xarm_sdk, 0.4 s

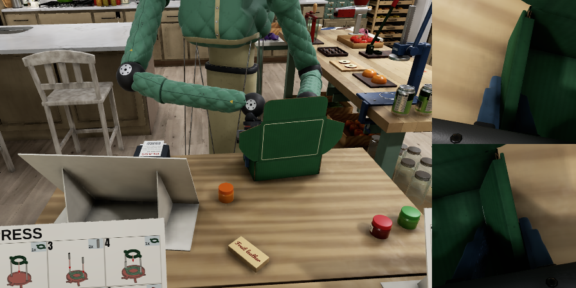R 540 344 817, 38 17 -91, 53 -84 7, 36. L 424 532 808, 39 25 -88, 54 -84 0, 9. Base. Camera 1483 617 1449, -80 -35 -49, -40 92 -2
right.set_servo_cartesian([539.6, 344.1, 817.1, 175.6, -24.4, 34.1])
right.set_gripper_position(276)
left.set_servo_cartesian([424.2, 531.7, 807.8, 180.0, -27.9, 32.4])
left.set_gripper_position(70)
base.move(0.0, 0.0, 0.0)

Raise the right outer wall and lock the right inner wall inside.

right.set_servo_cartesian([545.4, 338.6, 819.1, 178.8, -27.1, 32.6])
right.set_gripper_position(69)
left.set_servo_cartesian([424.2, 531.4, 808.2, 180.0, -28.1, 32.3])
left.set_gripper_position(34)
base.move(0.0, 0.1, 0.0)
